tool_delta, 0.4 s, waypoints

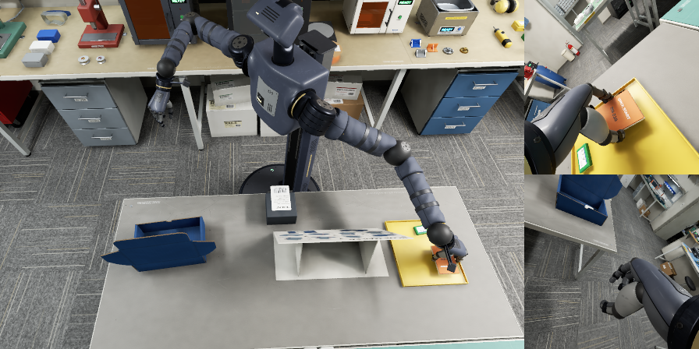R -414 1003 954, 0 100 0, -41 0 -91, 25, tips 15 19 124, 15 75 126, 6 44 74, -10 40 66, -21 39 60. L 674 1144 391, 0 100 0, -100 0 -1, 69, tips 16 -11 124, 23 -95 127, 6 -94 125, -10 -40 64, -21 -39 58. Base. Camera 1186, 0 83 56, 100 0 0

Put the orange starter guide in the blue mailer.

R499500500500500500499t500500500m500501499r500500500l499500499 L500501456500500500484t501471495i499511501m500522497r500500496l501500497 B500500500
